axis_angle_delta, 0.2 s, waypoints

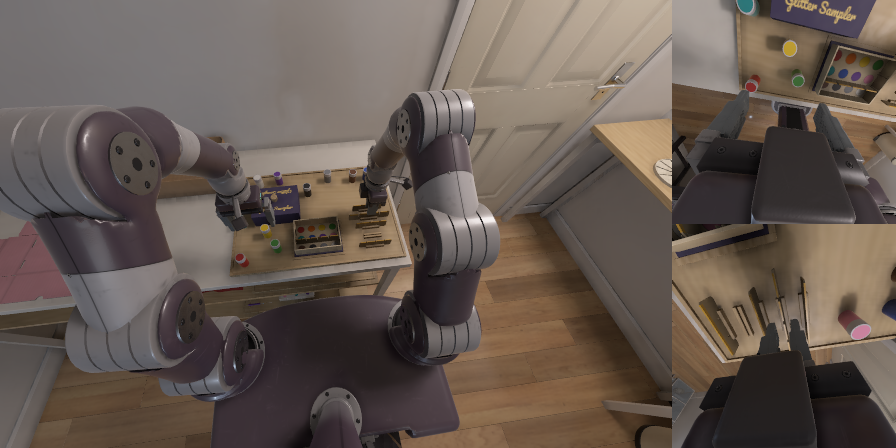R 457 -187 72, 0 1 -100, 100 -2 0, 19. L 379 166 183, 0 0 -100, 0 -100 0, 94. Base. Camera 10 -10 746, 51 -7 -86, -13 -99 0

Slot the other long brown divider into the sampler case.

right position: 0.0 0.0 -0.7; rotation: -0.82 -0.57 -0.01 0.4
left position: 0.0 0.0 0.0; rotation: 0.72 -0.68 -0.11 0.1
base: 0.0 0.0 0.0
